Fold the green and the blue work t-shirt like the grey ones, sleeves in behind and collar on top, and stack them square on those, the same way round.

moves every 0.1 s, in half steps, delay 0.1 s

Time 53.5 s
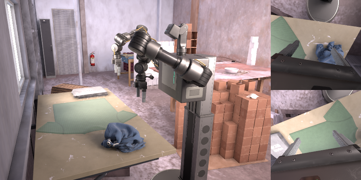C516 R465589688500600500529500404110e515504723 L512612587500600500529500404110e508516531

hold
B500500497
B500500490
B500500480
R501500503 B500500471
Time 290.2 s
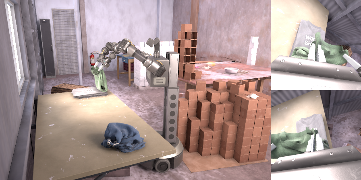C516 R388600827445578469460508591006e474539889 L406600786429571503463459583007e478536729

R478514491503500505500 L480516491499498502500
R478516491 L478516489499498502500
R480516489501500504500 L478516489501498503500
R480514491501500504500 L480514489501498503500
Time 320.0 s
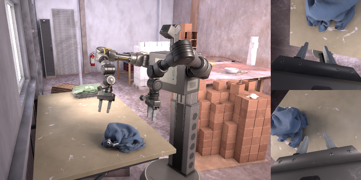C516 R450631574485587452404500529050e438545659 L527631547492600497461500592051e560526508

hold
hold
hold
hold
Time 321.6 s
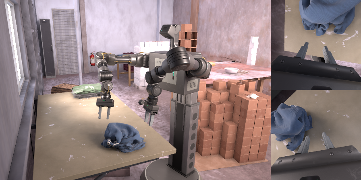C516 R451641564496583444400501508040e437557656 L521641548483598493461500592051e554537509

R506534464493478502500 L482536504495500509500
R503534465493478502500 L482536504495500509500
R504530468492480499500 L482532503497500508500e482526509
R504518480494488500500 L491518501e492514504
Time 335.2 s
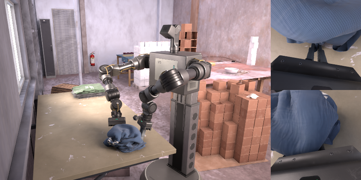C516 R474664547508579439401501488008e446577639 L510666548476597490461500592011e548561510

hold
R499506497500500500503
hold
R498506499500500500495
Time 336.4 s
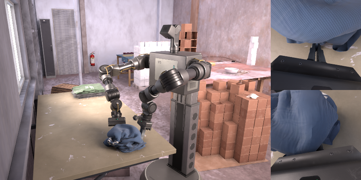C516 R474664547508579439401501488003e446577638 L510666548476597490462500592006e548561510

R499506497
hold
hold
hold
hold
hold
hold
hold
R499508497
hold
R498506499
hold
hold
hold
R499508497
hold
hold
R499506497
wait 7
R498508499
hold
R499506497
hold
hold
hold
hold
hold
R499508497
hold
R498506499
hold
hold
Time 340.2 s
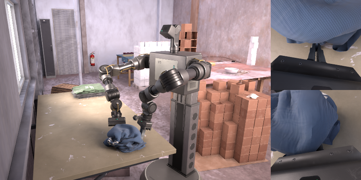C516 R474664547508579439401501488003e446578639 L510666548476597490462500592006e548561510

hold
hold
hold
R499508497
hold
hold
R499506497
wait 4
L497504497
R498504499
L497502497
R498502499 L499500497
R497494509501500503500 L504488501500500500495
R493484521 L511476504
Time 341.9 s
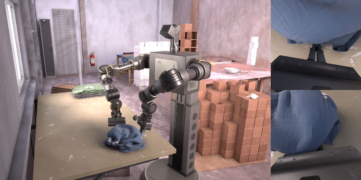C516 R474664547508579439401501488003e445577639 L510666547476597490461500592006e548561510

R491478527 L515470505
R491476528 L515470507500498500500
R491474535 L513466504
R486474542 L512462502
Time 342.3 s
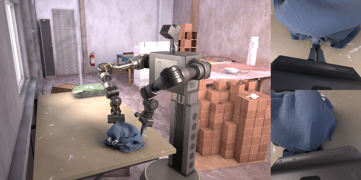C516 R472659553507579439401499488003e442573645 L513659549476597490461500592004e549555509

R485474546 L510460501
R487472546 L509458499
R487472546 L511460499
R487474546 L510460501e508460501
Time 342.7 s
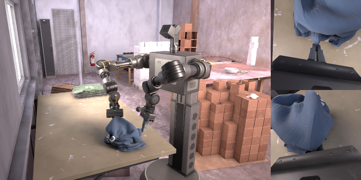C516 R469653563507579439401500488003e437568656 L515650548476597490461500592004e551547508

R487474546 L508460501e508458503
R487472546 L510460501
R485472546 L510458501
R487472546e491472547 L511458499
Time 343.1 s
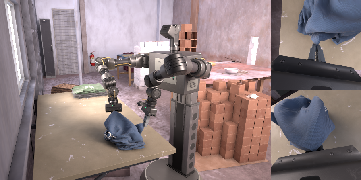C516 R466647573507579439401500488003e435563666 L517641549476597490461500592004e553538509

R491472546502500501500 L508462496501500498500
R493470546502502501500 L506462496
R493470546502504501500 L506462496501500496500
R493470546503504499500 L506462494501500496500
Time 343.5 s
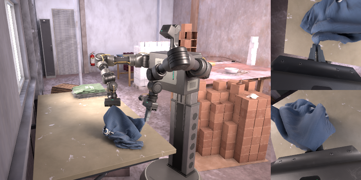C516 R464641583506580440401499490003e433557677 L519632548477597490461500592004e557531509

R493470546 L504462493501500496500
R493468546502502501500 L504464493503500497500
R493470546504502501500 L504462495503500497500
R493470546504504501500 L504462495501500496500e523462501
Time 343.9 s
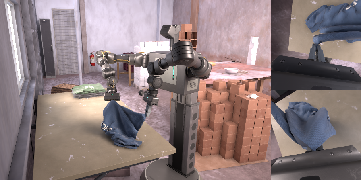C516 R462634593504580441400499492003e434552687 L520624547480598492461500592004e563525508

R495470547 L506462494501500496500
R493470546503502499500 L506462494501500496500
R493468546503504499500 L504462493501500496500
R493468546e514474547 L504464493501500496500
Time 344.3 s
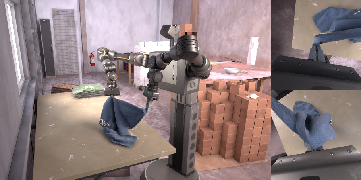C516 R460628603503582443400500494003e435547698 L521616545482598493461500592004e568518508

R493470546502502501500 L503466492
R493470546 L503468492
R493470546 L501470490
R493470548 L501470490
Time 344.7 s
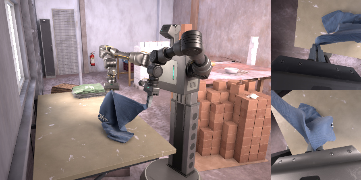C516 R459621613502582443400500495003e439543710 L521608544483598494462499592004e572514509

R493470548 L502470488
R491470547 L502470486
R490470549 L502470486
R489470551 L503472484
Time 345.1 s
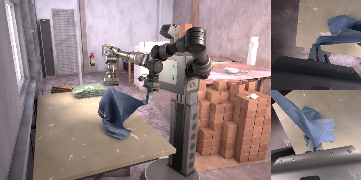C516 R458614623502582443400500495003e444543723 L521601543483598495463498593005e576510509

R489470553 L506472481497496497500
R489470553 L507470479e518476510
R488470555 L509472478
R488470555 L509474480
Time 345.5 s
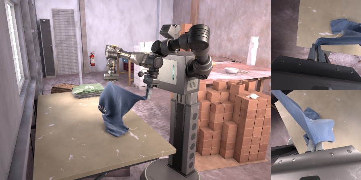C516 R457608633503582443400499494003e450545735 L520595541482598496463497593005e580507510

R489482539 L509484480
hold
hold
hold
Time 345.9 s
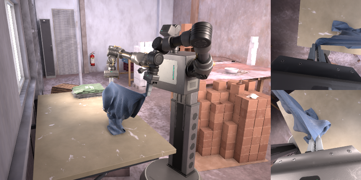C516 R457605637503582443400499494003e452546738 L520592542482598497464496593006e582506510

hold
R491500516
R493500508 L513502481491492495500
R499498496 L516502478489490494500
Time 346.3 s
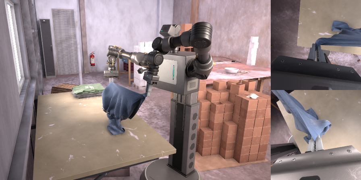C516 R456605637503582443400499494003e452546738 L520592541482598497464496593006e581506510

R506496483 L517502474488488492500
R509496478498506499500e491480482 L517502474488488492500
R505498485 L516502478
R501498498 L514500484493492496500
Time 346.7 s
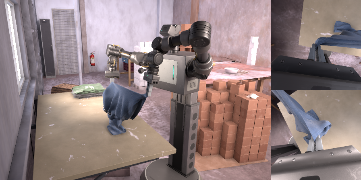C516 R459604631502582443400500495003e449541732 L521592540484599493461501592005e581504511

R496500507501502498500
L508502488
R493500508
hold
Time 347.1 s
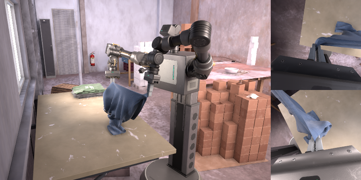C516 R460604631503582443400500495003e449541731 L522591539485599492460501592005e581504511

hold
hold
R495500509500502500508
R494500511
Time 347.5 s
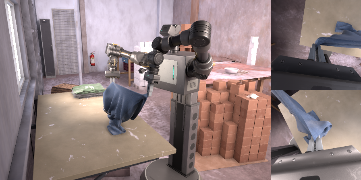C516 R460604631503582443400500495003e449541731 L522591539485599492460501592005e581504511

R493500515
R497498509
R497500508
R497500508
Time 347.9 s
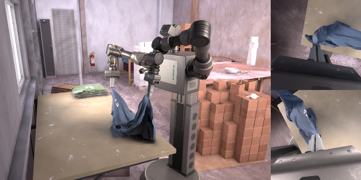C516 R459604633502582443400500496003e450543734 L523592538486599490458504591004e581504512

R497500508
R497500508
R497500508
R497498509
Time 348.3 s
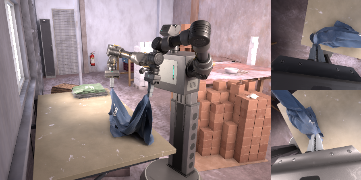C516 R458604635502582443400500496003e451544736 L522592538486599490458504591004e580504512

R497498509
R497500508
R497500503
hold
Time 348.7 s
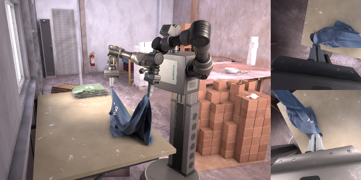C516 R457604637502582443400500496003e452545738 L523592538486599490458504591004e580504512

hold
hold
hold
hold
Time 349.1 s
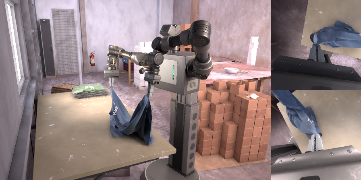C516 R457604636502582443400500496003e452545738 L523592538486599490458504591004e580504512

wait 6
R502498501500500500490
R499498504 L501496498
R494496506500502500500 L499492496
R493494508 L500490494
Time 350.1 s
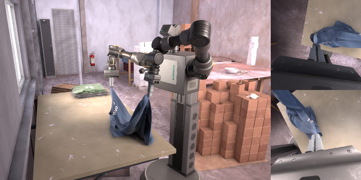C516 R456604637502582443400500497002e453546739 L522591537486599490458504591004e581504512

R493494508500502500500 L500490494499502502500
R494496506 L500490494501502503500
R494496506500502500500 L500490494
R494494506 L500490494
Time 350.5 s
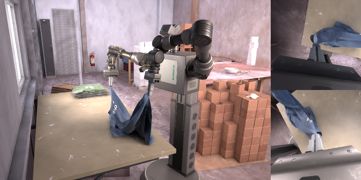C516 R455603639502582443400500498002e454547740 L522589536485598490459503591004e583503511

R493494508499502502500 L500490494500502500500
R493496508499504502500 L499490496
R493496508 L499490496
R492494506 L500490494502500501500
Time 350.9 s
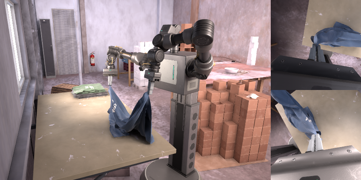C516 R453602640500582442400500500002e455548742 L522587535485598491460503591004e584503511

R492494506500502500500 L501490492
R494494506 L500490494
R493494508500502500500 L502490494500502500500
R493496508 L502488494
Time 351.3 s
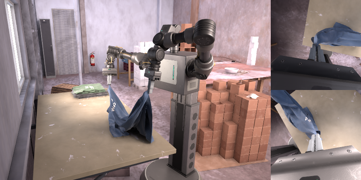C516 R452600642499582442400500501002e456549743 L522585533485599492460502592004e586503511

R493496508500502500500 L500488494501500503500
R494494506500504500500 L500490494
R494494506 L500492494500502500500
R491494508502502501500 L500490494500502500500
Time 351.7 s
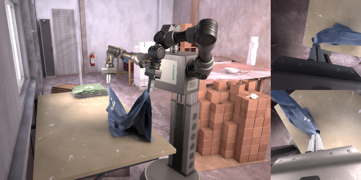C516 R450599643498582442400500503002e456549744 L522583532484598493461501592004e588502511

R491496508 L499490496
R494496506500502500500 L499490496
R494494504 L500490494
R494494504 L501490492
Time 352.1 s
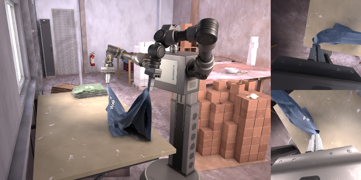C516 R448598645498582443400500504002e457550745 L522581531484598493461500592004e589502511

R496494505 L501490492
R496496505 L503490492
R494496506 L503490492
R494494506 L502492494
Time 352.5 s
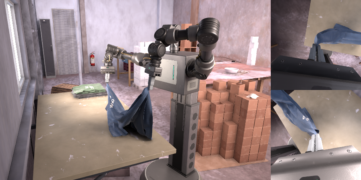C516 R447598646498582443400500504002e458550746 L522578529484598493461500592004e591501511

R494494504 L500492494
R494496504 L501490492
R494496504 L501490492
R496494505 L503490492
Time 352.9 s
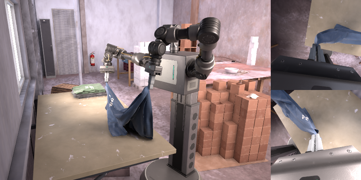C516 R446597647498582443400500504002e458551746 L522577528484598493461500592004e591501511

R496494505 L502490494
R494494506 L500490494
R494496506 L500490494e507492504
R494496504 L501490492e510488508
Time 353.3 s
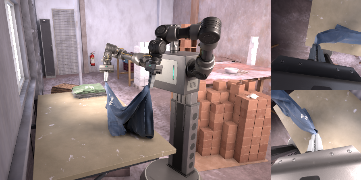C516 R445595648498582443400500504002e458551747 L523575526484598493461500592004e592500511

R494494504 L500490494e508490507
R496494505 L503492492e506492506
R494494504 L503490492e508490507
R494494504 L500490494e506490506
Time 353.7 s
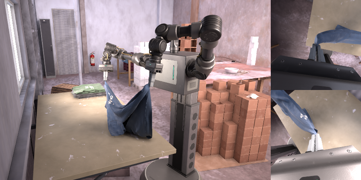C516 R443594649498582443400500504002e459551747 L523573524484598493461500592004e594498513

R494496504 L500490494e506490506
R496498505 Le507494504
L501496496
R500498500
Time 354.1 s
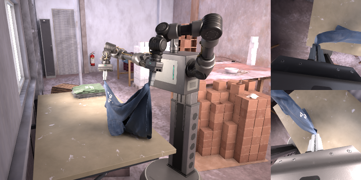C516 R443594650498582443400500504002e459551748 L523571523484598493461500592004e595496514

hold
hold
hold
hold
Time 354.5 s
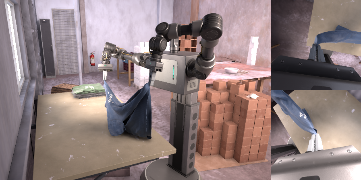C516 R443594650498582443400500504002e459551748 L523571523484598493461500592004e595496514

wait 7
R499500502 L503484505499500504500
R496502505 L503470509497500509500
R496504507 L504462512496500511500
R497504508 L504462514496500511500
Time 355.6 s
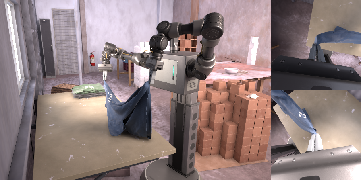C516 R442594650498582443400500504002e459552748 L523567525480598491461500592004e598495515

R496504505 L504464512497500509500
R494504504 L503464509497500509500
R494504504 L501462511497500509500
R496504507 L503462511496500511500e524484516
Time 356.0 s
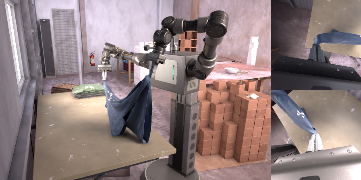C516 R441595651498582443400500504002e460553749 L524559527472595489461500592004e603492517

R496504507 L504464512494500511500
R496504507 L504462512494500511500
R496506507 L504460512497500509500
R494510506 L504458512497500509500
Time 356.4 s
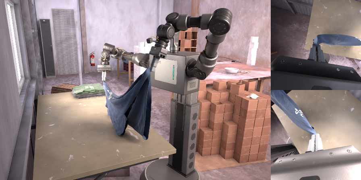C516 R440596653498582443400500504002e460554749 L524551530465593485461500592004e609489520

R494512506 L504458514496500511500
R496512507 L504458514496500511500
R496510507 L504456514494500511500
R494510506 L504456514494500511500
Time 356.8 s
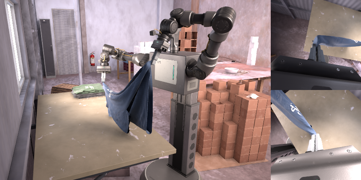C516 R439599654498582443400500504002e461556750 L525542533458589483461499592004e613487523

R494510506 L504458514496500511500
R496510507 L504460512497500509500e523488518
R496506505 L504474508498500506500
R499502502
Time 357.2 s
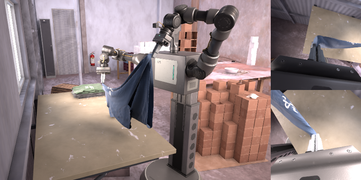C516 R437601655498582443400500504002e462557751 L526533535451585480462500592004e617484526

hold
hold
hold
hold
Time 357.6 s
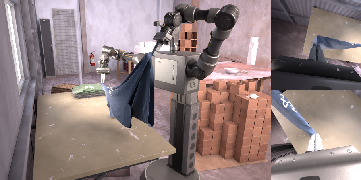C516 R437601655498582443400500504002e462557751 L526533536451585480462499592004e617485526

hold
hold
hold
hold
hold
